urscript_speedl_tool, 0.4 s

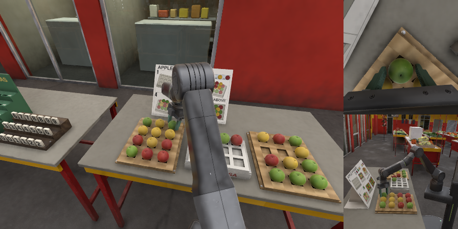R 8 604 729, -18 98 -4, 55 7 -84, 67. Base. Camera 626, 0 59 81, 100 0 0

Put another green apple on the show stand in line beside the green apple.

speedl(in_tool([-0.002, 0.000, 0.011, 0.00, 0.00, 0.00]), a=5)
rq_move(135)
set_base([0.000, 0.000, 0.000])
